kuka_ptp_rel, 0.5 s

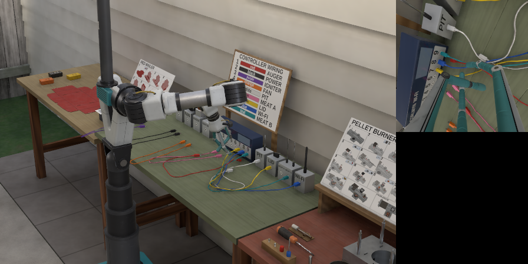R joints 104 34 -116 111 -114 67 91, 541 -94 86, 42 -4 -91, -90 10 -42, 46, tips 0 53 154, 15 9 199, -15 9 200. Torso joints 416. Base. Camera -908 -2318 1330, 46 80 -40, 87 -50 0

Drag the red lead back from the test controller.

PTP_REL {A1 -2.45, A2 -3.16, A3 -0.05, A4 9.34, A5 -3.43, A6 8.54, A7 21.04}
SET_torso({t1 -1.2})
